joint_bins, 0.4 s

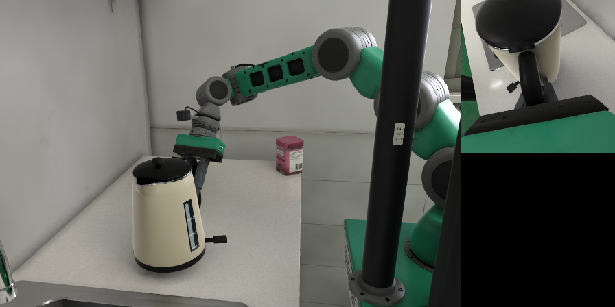R joints -57 43 4 69 -70 54 -45, 152 543 129, -56 15 -82, 27 96 0, 24. Torso joints 576. Camera -644 293 528, 93 17 -34, 17 -99 -2

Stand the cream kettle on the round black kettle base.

133 126 129 129 134 122 134 28 128
